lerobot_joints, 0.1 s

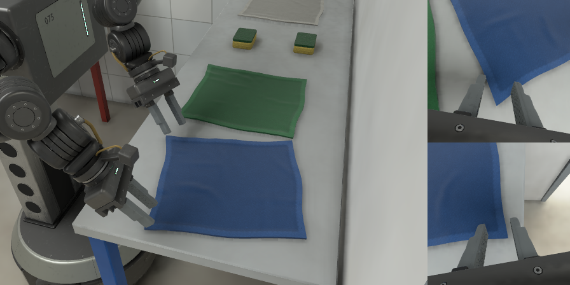R joints 116 74 -105 123 -65 -8 -57, 521 -414 876, 56 15 -81, 26 -97 0, 34. L joints 124 -18 -108 104 -60 -13 9, 473 -154 877, 55 -26 -80, -43 -90 0, 38. Torso joints 551. Camera 772 -848 1446, -21 74 -64, 96 28 0
{"right_j1.pos": 116.3, "right_j2.pos": 74.2, "right_j3.pos": -105.4, "right_j4.pos": 122.9, "right_j5.pos": -65.0, "right_j6.pos": -8.3, "right_j7.pos": -56.7, "right_grip.pos": 31, "left_j1.pos": 123.8, "left_j2.pos": -18.1, "left_j3.pos": -107.7, "left_j4.pos": 104.0, "left_j5.pos": -60.0, "left_j6.pos": -12.5, "left_j7.pos": 8.8, "left_grip.pos": 34, "t1.pos": 551.3}

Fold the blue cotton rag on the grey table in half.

{"right_j1.pos": 115.7, "right_j2.pos": 74.2, "right_j3.pos": -105.6, "right_j4.pos": 122.8, "right_j5.pos": -64.4, "right_j6.pos": -8.8, "right_j7.pos": -57.1, "right_grip.pos": 31, "left_j1.pos": 123.3, "left_j2.pos": -18.1, "left_j3.pos": -108.1, "left_j4.pos": 104.0, "left_j5.pos": -59.8, "left_j6.pos": -13.0, "left_j7.pos": 8.7, "left_grip.pos": 34, "t1.pos": 551.2}
